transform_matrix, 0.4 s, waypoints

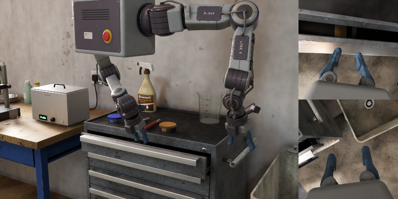R 161 -468 188, 34 0 -94, 1 -100 0, 64. L 105 -39 120, 43 1 -90, 6 -100 2, 34. Base. Camera -891 -1062 603, 70 68 -22, 70 -71 0
right matrix: 0.939 0.010 0.343 0.161 0.009 -1.000 0.004 -0.468 0.343 0.000 -0.939 0.188; gripper: 0.064
left matrix: 0.899 0.063 0.434 0.105 0.065 -0.998 0.011 -0.039 0.434 0.018 -0.901 0.120; gripper: 0.034
base: 0.000 0.000 0.000

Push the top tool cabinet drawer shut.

right matrix: 0.939 0.009 0.343 0.160 0.009 -1.000 0.003 -0.468 0.343 0.000 -0.939 0.188
left matrix: 0.822 -0.169 0.544 0.060 -0.137 -0.986 -0.099 -0.007 0.553 0.006 -0.833 0.081; gripper: 0.033
base: 0.000 -0.001 0.000
